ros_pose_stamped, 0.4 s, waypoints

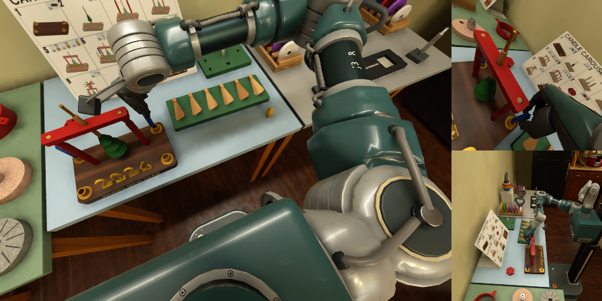R 458 61 937, -2 -1 -100, 86 52 -2, 3, tips 15 33 124, 16 59 125, 6 44 71, -10 41 63, -21 40 57. Base. Camera 109 -27 1319, 38 -16 -91, -40 -92 0
pose: {position: {x: 0.4580, y: 0.0605, z: 0.9368}, orientation: {x: -0.492, y: -0.871, z: 0.008, w: 0.007}}
gripper: {position: 0.0028}
thumb: {thumb_x: 0.0151, thumb_y: 0.0335, thumb_z: 0.1242}
index: {index_x: 0.0159, index_y: 0.0589, index_z: 0.1254}
middle: {middle_x: 0.0063, middle_y: 0.0436, middle_z: 0.0714}
ring: {ring_x: -0.0098, ring_y: 0.0411, ring_z: 0.0632}
little: {little_x: -0.0209, little_y: 0.0399, little_z: 0.0569}
base: {forward: 0.0000, left: 0.0000, turn_left: 0.000}

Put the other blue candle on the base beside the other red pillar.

pose: {position: {x: 0.4592, y: 0.0597, z: 0.9360}, orientation: {x: -0.492, y: -0.870, z: 0.008, w: 0.007}}
gripper: {position: 0.0000}
thumb: {thumb_x: 0.0153, thumb_y: 0.0354, thumb_z: 0.1242}
index: {index_x: 0.0165, index_y: 0.0570, index_z: 0.1252}
middle: {middle_x: 0.0062, middle_y: 0.0435, middle_z: 0.0717}
ring: {ring_x: -0.0099, ring_y: 0.0412, ring_z: 0.0631}
little: {little_x: -0.0206, little_y: 0.0400, little_z: 0.0568}
base: {forward: -0.0001, left: 0.0000, turn_left: 0.000}
